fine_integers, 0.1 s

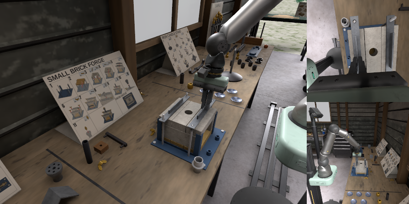R 404 217 169, 0 14 -99, 100 -2 0, 5. Base. Camera 246 837 556, 45 -72 -52, -85 -53 0
40384,21714,16878,-21769,-21254,-1464,462,0,0,0

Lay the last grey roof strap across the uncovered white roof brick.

40380,21715,16678,-21761,-21245,-1485,0,-1,3,0
